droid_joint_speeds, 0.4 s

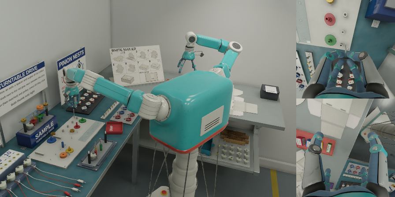R joints 72 97 -43 123 115 -101 -41, 341 -375 243, 1 1 -100, 0 100 1, 126, tips 0 -73 123, 72 0 123, 0 72 123, -72 0 123. L joints 99 44 -110 44 -57 77 96, 629 331 96, 0 0 -100, 14 99 0, 14, tips 0 14 123, 13 0 123, 0 -14 123, -13 0 123. Torso joints 362. Base. Camera -705 1066 925, 62 -64 -46, -70 -71 5

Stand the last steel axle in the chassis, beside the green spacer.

[0.00, 0.00, 0.00, 0.00, 0.00, 0.00, 0.00, 0.00, 0.000, 0.000, 0.000, 0.000, 0.000, 0.000, 0.000, 0.000, 0.000, 0.000, 0.000, 0.000, -0.01, -0.01, 0.00, -0.02, 0.00, 0.00, -0.01, 0.89, 0.000, 0.000, 0.000, 0.000, 0.000, 0.000, 0.000, 0.000, 0.000, 0.000, 0.000, 0.000, 0.000, 0.000, 0.000, 0.000]
